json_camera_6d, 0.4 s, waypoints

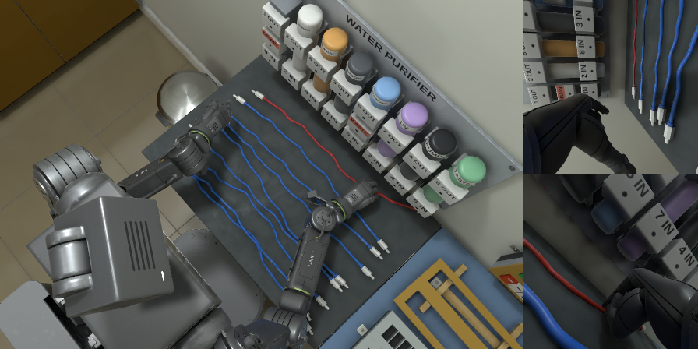R 293 33 1310, 53 -11 84, 62 -63 -47, 0, tips 18 37 67, 15 39 104, 5 37 63, -8 34 56, -19 33 50. L -128 -167 1257, -26 -51 82, -88 48 2, 60, tips 13 11 103, 13 -88 104, 5 -37 63, -8 -34 56, -18 -32 51. Base. Camera 1286, 0 -26 -97
{"right": {"position": [0.293, 0.033, 1.310], "rotation": [-0.584, -0.766, 0.268, 0.618, -0.633, -0.466], "gripper": 0.000, "thumb": [0.018, 0.037, 0.067], "index": [0.015, 0.039, 0.104], "middle": [0.005, 0.037, 0.063], "ring": [-0.008, 0.034, 0.056], "little": [-0.019, 0.033, 0.050]}, "left": {"position": [-0.128, -0.167, 1.257], "rotation": [0.409, 0.713, 0.570, -0.876, 0.482, 0.025], "gripper": 0.060, "thumb": [0.013, 0.011, 0.103], "index": [0.013, -0.088, 0.104], "middle": [0.005, -0.037, 0.063], "ring": [-0.008, -0.034, 0.056], "little": [-0.018, -0.032, 0.051]}, "base": [0.000, 0.000, 0.000]}

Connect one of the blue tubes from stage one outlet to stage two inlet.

{"right": {"position": [0.259, 0.056, 1.304], "rotation": [-0.589, -0.751, 0.299, 0.649, -0.659, -0.380], "gripper": 0.000, "thumb": [0.018, 0.037, 0.068], "index": [0.014, 0.040, 0.105], "middle": [0.005, 0.037, 0.062], "ring": [-0.008, 0.034, 0.056], "little": [-0.019, 0.033, 0.050]}, "left": {"position": [-0.128, -0.167, 1.257], "rotation": [0.406, 0.715, 0.569, -0.877, 0.480, 0.022], "gripper": 0.060, "thumb": [0.013, 0.010, 0.103], "index": [0.013, -0.089, 0.104], "middle": [0.005, -0.036, 0.064], "ring": [-0.009, -0.033, 0.056], "little": [-0.018, -0.032, 0.050]}, "base": [0.000, 0.000, 0.000]}
